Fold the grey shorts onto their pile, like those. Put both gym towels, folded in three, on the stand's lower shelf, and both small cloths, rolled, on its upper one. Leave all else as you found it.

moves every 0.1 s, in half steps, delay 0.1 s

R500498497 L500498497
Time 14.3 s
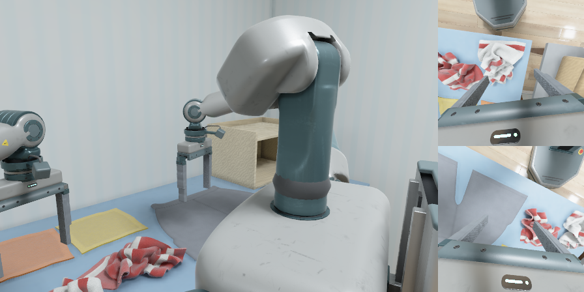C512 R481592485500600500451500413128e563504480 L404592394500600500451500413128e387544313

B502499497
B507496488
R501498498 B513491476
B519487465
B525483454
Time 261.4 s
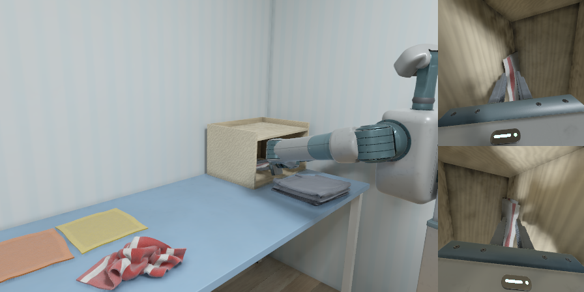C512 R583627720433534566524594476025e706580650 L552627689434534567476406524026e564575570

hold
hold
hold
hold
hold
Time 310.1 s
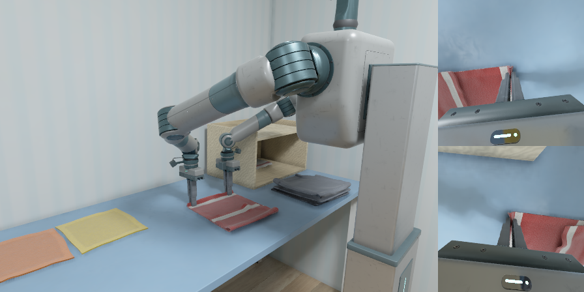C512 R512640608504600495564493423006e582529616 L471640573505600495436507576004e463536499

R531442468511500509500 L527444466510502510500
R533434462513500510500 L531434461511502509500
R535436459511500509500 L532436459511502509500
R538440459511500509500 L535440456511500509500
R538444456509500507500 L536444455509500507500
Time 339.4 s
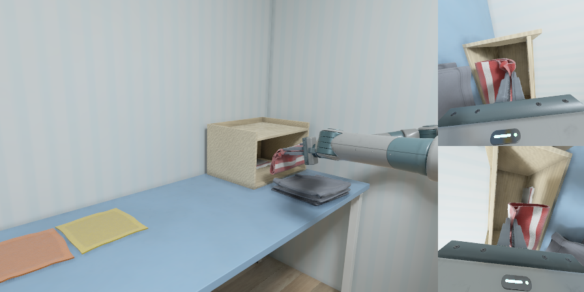C512 R611589664430517570512598487006e739561590 L580590633430517570488401512006e598554508

R449528564514502514500 L449526564513500513500
R457548550 L457546550511500509500
R468564533 L467562535
R482556516 L480550515
L493528502
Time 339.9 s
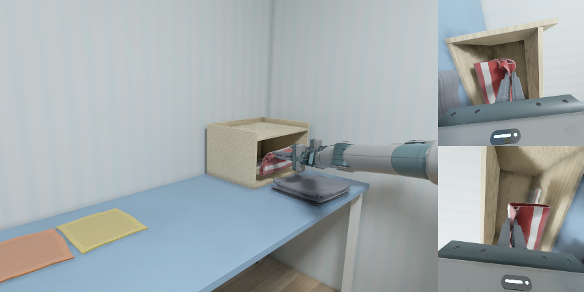C512 R601598676430507571505600495006e721577582 L570598646429507570495400505006e615566515

R498510496
hold
hold
R502494494502500501500
hold
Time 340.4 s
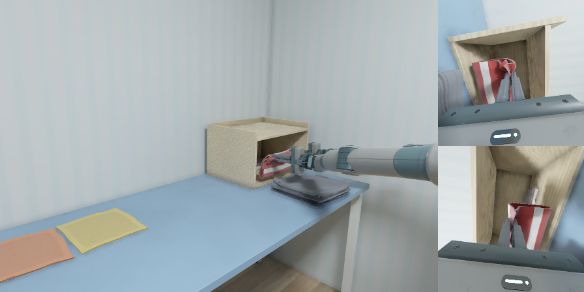C512 R600601677430507571505600495006e716581579 L570601646429507571495400505006e620570516

hold
hold
hold
hold
hold
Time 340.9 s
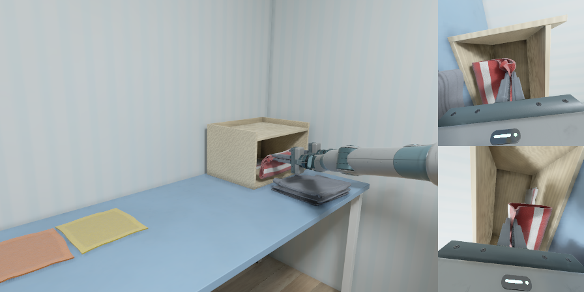C512 R600601677430507571505600495006e716581579 L570601646429507571495400505006e620570517

R502488491 L499494492
R503486490 L499492489
hold
hold
R501492493
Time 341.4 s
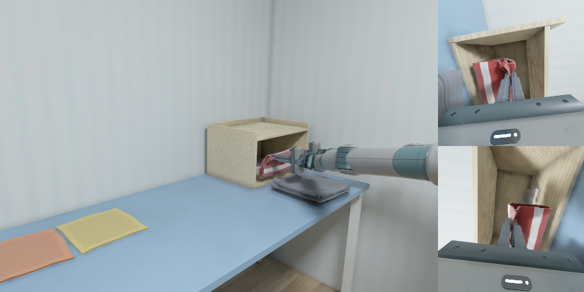C512 R601601676430507571505600495006e717581579 L570601646430507571495400505006e618570516

hold
hold
hold
hold
hold
hold
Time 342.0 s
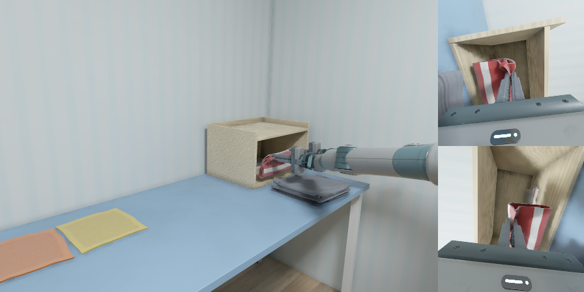C512 R601600676430507571505600495006e717580579 L570601646429507571495400505006e618570516

hold
hold
hold
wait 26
B503500500
B510500500
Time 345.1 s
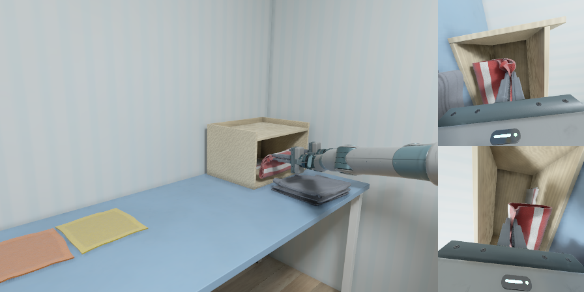C512 R600600676430507571505600495006e717580579 L570600646429507571495400505006e618570516

B520500500
B529500500
B536500500
B541500500
B544500500
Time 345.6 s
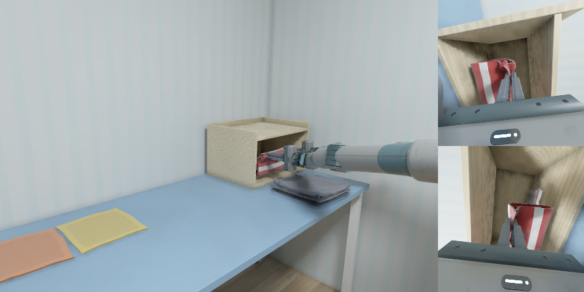C512 R593601688430507571505600495006e709581589 L562601657429507571495400505006e612570526

B544500500
B542500500
B537500500
B531500500
B523500500
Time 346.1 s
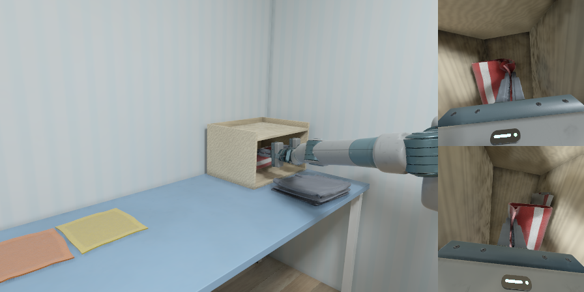C512 R580601707430507571505600495006e698580608 L549601676429507570495400505006e599569545

B513500500
hold
hold
hold
hold
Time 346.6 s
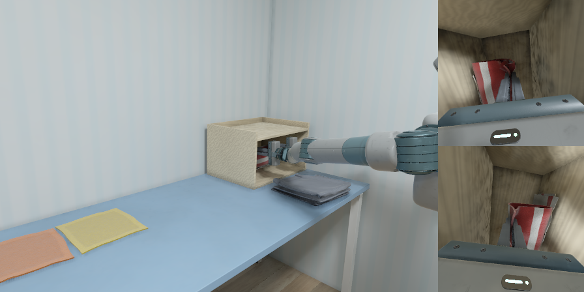C512 R578600710430507571505600495006e694580613 L547600679429507571495400505006e594569550

hold
hold
hold
hold
hold
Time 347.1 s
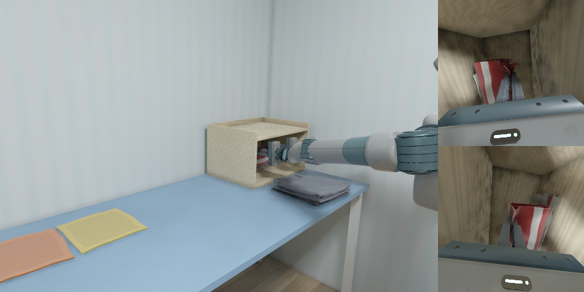C512 R578601710430507571505600495006e694581613 L547601680429507571495400505006e595570550

hold
hold
R502496494
R502496494
hold
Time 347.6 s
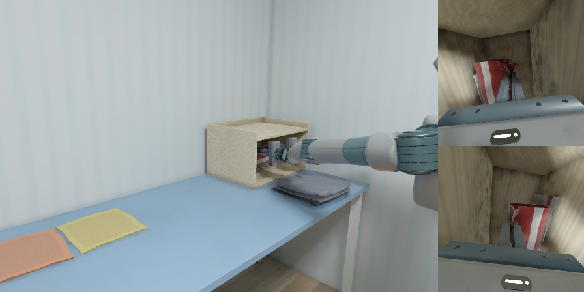C512 R578601710430507571505600495006e694580613 L547601680429507571495400505006e595570550

hold
hold
hold
hold
hold
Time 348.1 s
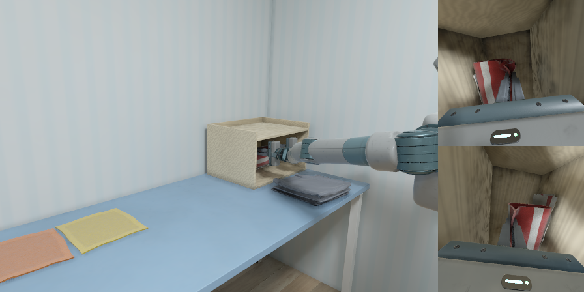C512 R578601710430507571505600495006e694581613 L547601680429507571495400505006e595570550

hold
hold
hold
hold
hold
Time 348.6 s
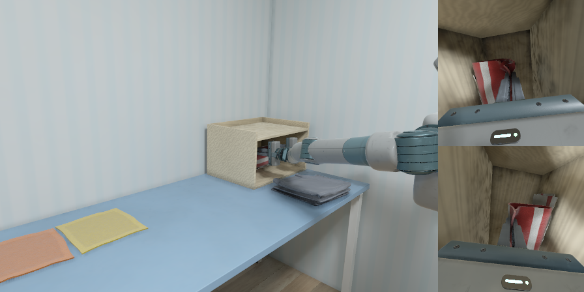C512 R578601710430507571505600495006e694581613 L547601680429507571495400505006e595570550

hold
hold
hold
hold
hold
